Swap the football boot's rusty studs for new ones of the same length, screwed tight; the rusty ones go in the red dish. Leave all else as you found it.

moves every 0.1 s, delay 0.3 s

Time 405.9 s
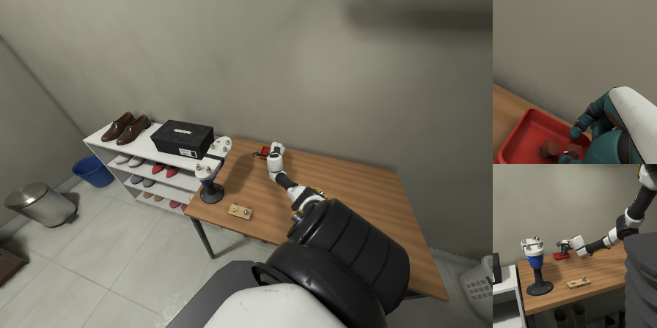C546 R539666437503584554530448580011t515529624i515566625m507545563r490542556l478542551e549615317 E453545

R500484499m500499504r500500502l500500502
R497476494500499499500r500500502
R490475482499497498500m500500502
R482481469497495497500m500500502l500500502
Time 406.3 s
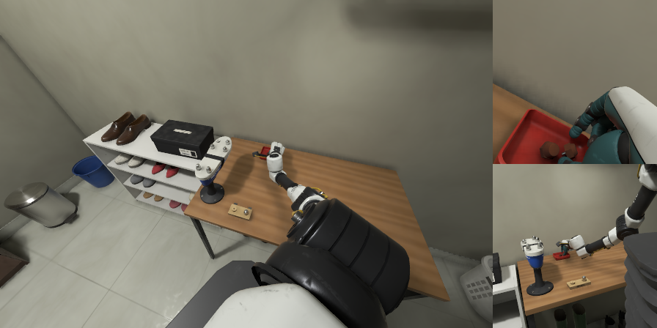C546 R538666437503584554530448580012t515527624i515567625m507543570r490541564l478540555e549615317 E453545

R477488458495493497500m500501502
R474494452494493497500
R474497450493493497500
R475497450493493497500l501499501
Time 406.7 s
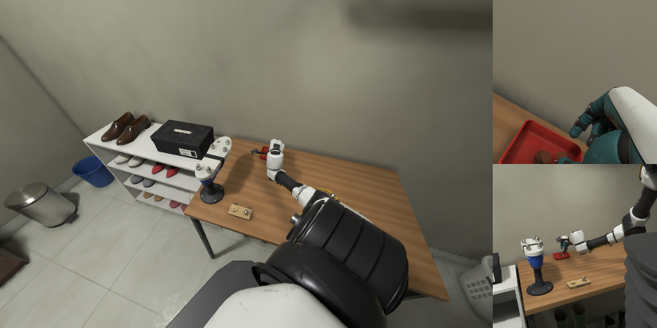C546 R535657431503585553526449582013t515527624i515567625m507543573r490541566l478540558e559614313 E453545

R476497450492493497500
R477496448492493497500
R477496448491493498500
R478497449491493498500
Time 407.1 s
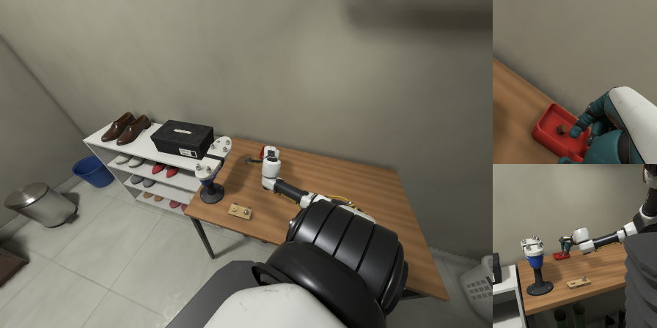C546 R524656409501590544514456589013t515527624i515567625m507544574r490541566l478539559e571613303 E453545

R478497449491492498500
R478497448491492498500
R479497448491492499500
R480497448491493499500
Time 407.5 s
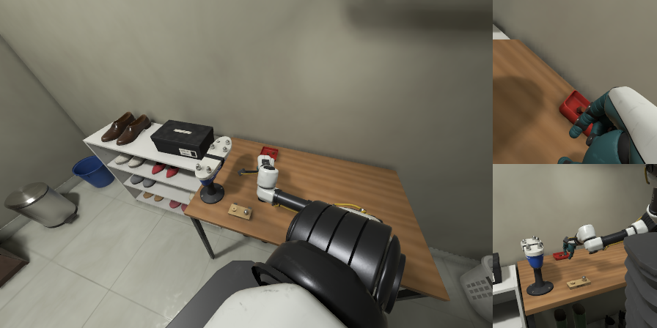C546 R515655389500594534504466594013t515527624i515567625m507544574r490541566l479539560e576613296 E453545

R482497448490493499500
R482496448489493499500
R483496450488492498500
R484498453488492498500
